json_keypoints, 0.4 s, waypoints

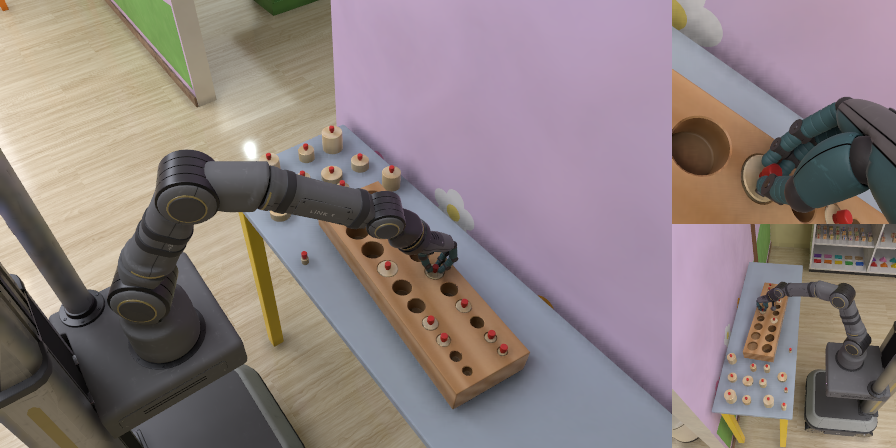R 540 -220 79, 1 -2 -100, 94 -34 2, 6, tips 14 30 105, 21 48 106, 6 48 105. Base. Camera 38 -693 939, 35 58 -74, 83 -55 -4
{"arm": {"points": [538.8, -217.8, 199.1, 528.0, -216.1, 78.9, 552.7, -224.9, 79.4], "thumb": [13.8, 29.7, 104.7], "index": [20.6, 48.4, 105.6], "middle": [5.8, 48.4, 105.4]}, "base": [0.0, 0.0, 0.000]}

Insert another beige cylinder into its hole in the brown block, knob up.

{"arm": {"points": [538.4, -217.6, 196.6, 526.5, -215.4, 76.4, 553.3, -225.0, 76.9], "thumb": [13.8, 28.7, 104.7], "index": [20.5, 50.1, 105.5], "middle": [5.8, 49.9, 105.4]}, "base": [-0.1, 0.1, 0.000]}
